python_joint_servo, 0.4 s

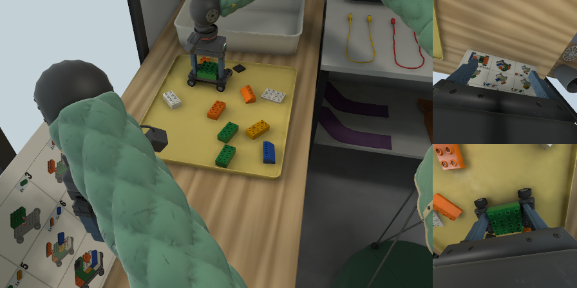R joints 115 54 -118 102 -78 80 -40, 782 -350 52, 0 0 -100, 99 -11 0, 75. L joints 119 51 -99 96 109 -101 45, 776 321 286, 0 0 -100, 0 100 0, 110. Torso joints 450. Camera 539 631 780, 15 -67 -73, -98 -20 -3
right.servo_j([2.002, 0.946, -2.058, 1.783, -1.358, 1.390, -0.704])
right.gripper.move(0.075)
left.servo_j([2.069, 0.892, -1.728, 1.669, 1.900, -1.769, 0.785])
left.gripper.move(0.110)
torso.move(0.450)

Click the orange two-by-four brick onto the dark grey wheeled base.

right.servo_j([2.028, 0.939, -2.034, 1.799, -1.335, 1.425, -0.839])
right.gripper.move(0.079)
left.servo_j([2.071, 0.895, -1.728, 1.673, 1.899, -1.769, 0.787])
torso.move(0.451)
